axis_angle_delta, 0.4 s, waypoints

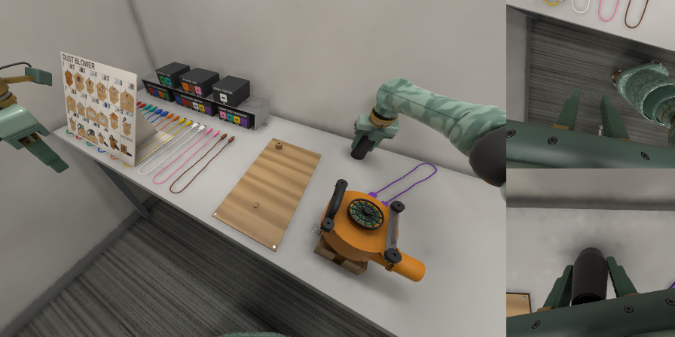R 687 -390 846, 15 -6 -99, -27 -96 1, 47. L 440 396 1022, 0 -1 -100, -48 -88 1, 30. Base. Head 0 48. Camera 179 0 1292, 67 0 -74, 0 -100 0

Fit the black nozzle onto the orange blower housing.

right position: -0.7 0.0 3.2; gripper: 3.8
left position: 0.0 0.0 0.0
base: 0.0 0.0 0.0
